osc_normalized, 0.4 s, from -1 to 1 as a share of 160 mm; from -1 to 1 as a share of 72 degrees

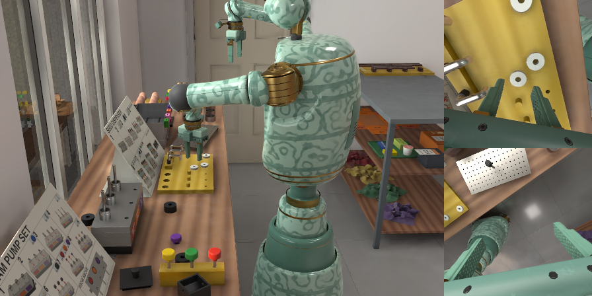R 404 -429 365, 0 0 -100, 0 -100 0, 110. L 439 -10 53, 0 0 -100, -97 22 0, 44. Base. Camera -251 1640 807, 30 -88 -37, -95 -33 0

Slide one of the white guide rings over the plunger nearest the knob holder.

[0.000, 0.000, 0.000, 0.000, 0.000, 0.000, -1.00, 0.001, -0.005, -0.018, -0.002, -0.003, -0.005, 0.20, 0.000, 0.000, 0.000]
